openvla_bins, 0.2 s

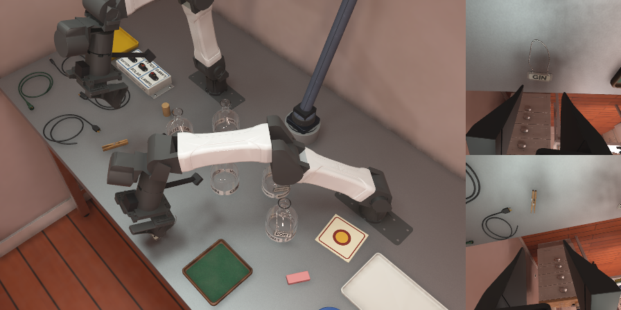R -302 -140 1161, -25 76 60, 67 58 -46, 60. L -180 163 1108, -31 73 61, 49 67 -56, 60. Camera 1819, 0 -62 -79

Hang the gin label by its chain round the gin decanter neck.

128 128 128 128 128 128 204 123 135 138 128 120 124 204
